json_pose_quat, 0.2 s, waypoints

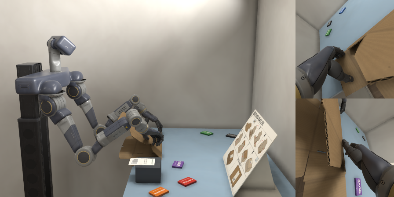R 562 -128 897, 21 -2 -98, 47 88 8, 0, tips 62 97 79, 23 80 105, 5 85 111, -13 79 106, -32 69 91. L 544 265 867, 1 -4 -100, -99 12 -1, 84, tips 15 2 125, 21 -97 125, 4 -96 125, -12 -98 122, -28 -98 106. Base. Camera 635 -1718 1486, -6 98 -20, 100 6 -1
{"right": {"position": [0.562, -0.128, 0.897], "rotation": [0.104, 0.243, 0.964, 0.017], "gripper": 0.000, "thumb": [0.062, 0.097, 0.079], "index": [0.023, 0.080, 0.105], "middle": [0.005, 0.085, 0.111], "ring": [-0.013, 0.079, 0.106], "little": [-0.032, 0.069, 0.091]}, "left": {"position": [0.544, 0.265, 0.867], "rotation": [0.008, 0.662, -0.750, 0.017], "gripper": 0.084, "thumb": [0.015, 0.002, 0.125], "index": [0.021, -0.097, 0.125], "middle": [0.004, -0.096, 0.125], "ring": [-0.012, -0.098, 0.122], "little": [-0.028, -0.098, 0.106]}, "base": [0.000, 0.000, 0.000]}

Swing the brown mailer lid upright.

{"right": {"position": [0.574, -0.124, 0.880], "rotation": [0.167, 0.215, 0.962, 0.001], "thumb": [0.065, 0.095, 0.080], "middle": [0.005, 0.084, 0.111]}, "left": {"position": [0.541, 0.265, 0.844], "rotation": [0.031, 0.663, -0.748, 0.004], "gripper": 0.094, "thumb": [0.018, 0.004, 0.125], "middle": [0.002, -0.112, 0.125]}}
